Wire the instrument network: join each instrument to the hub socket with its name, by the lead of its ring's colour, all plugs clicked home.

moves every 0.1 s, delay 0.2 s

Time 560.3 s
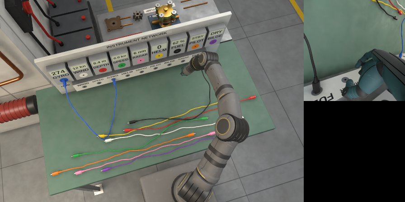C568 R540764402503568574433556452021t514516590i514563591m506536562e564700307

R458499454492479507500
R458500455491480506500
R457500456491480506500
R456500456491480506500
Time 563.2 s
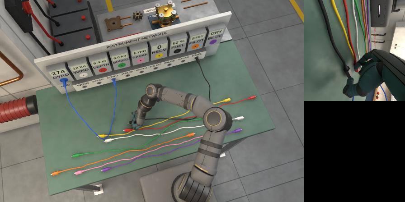C568 R473789341436576509500511401013t514521590i514556592m506536562e558717319

R500508500t501503500i501495500
Rt501504500i501495500
Rt500504500i500496500
hold
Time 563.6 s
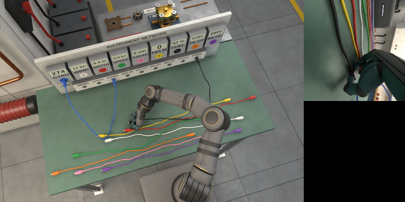C568 R472792341436576508501511401008t515524590i515551591m506536562e557719320

Rt500504498i501495498
Rt502514493i503486492m500500498
Rt503523486i505479484m500500497
R500501501t504525484i506477482
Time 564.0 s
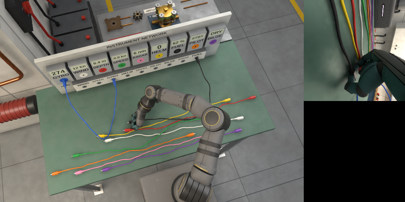C568 R472792340436576508501511401004t514526590i515549591m506536562e557719320

R501498501501501499500m500500497
R501491502501504497500t504525483i506477482m500500497
R502480501502507495500t502524483i505478483
R504469501503511493500t501520487i504481487m500500497
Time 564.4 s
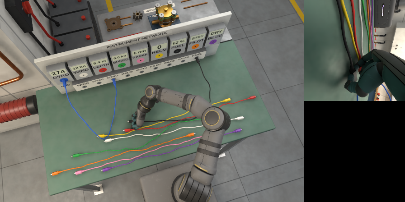C568 R472792341436577509500512401003t516527591i515548591m506536558e557719320

R507460503504514491500t500516490i503485490
R510456504505517490500t499512493i502488493m500500498
R512455506505519489500t499507496i501493496m500500498
R514457508506520489500t498505497i500495497m500500498
